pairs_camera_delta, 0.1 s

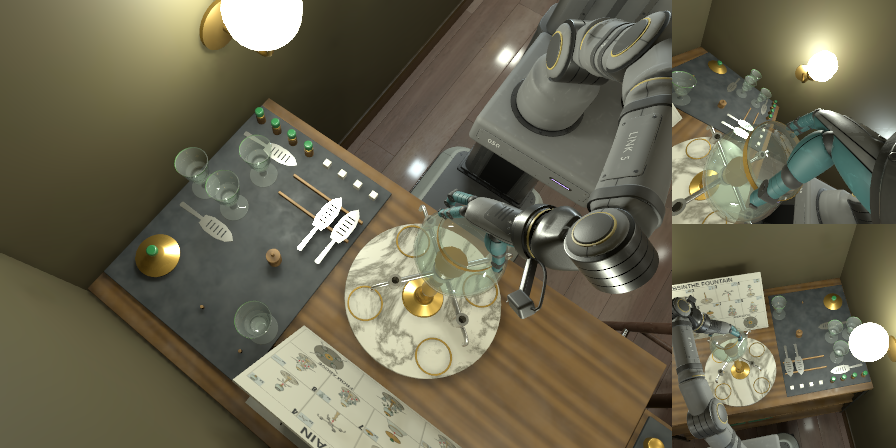R 183 19 658, 0 35 94, -61 -74 27, 81, tips 12 -12 102, 17 91 104, 2 88 105. Base. Camera 1044, 0 -34 -94

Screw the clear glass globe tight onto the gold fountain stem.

position x=+0 y=+1 z=+1 rotation rx=+0.3 ry=+0.1 rz=-0.9 thumb thumb_x=+0 thumb_y=-2 thumb_z=+0 index index_x=+0 index_y=+0 index_z=-1 middle middle_x=+0 middle_y=+1 middle_z=+0 | base forward=+0 left=+0 turn_left=+0.0
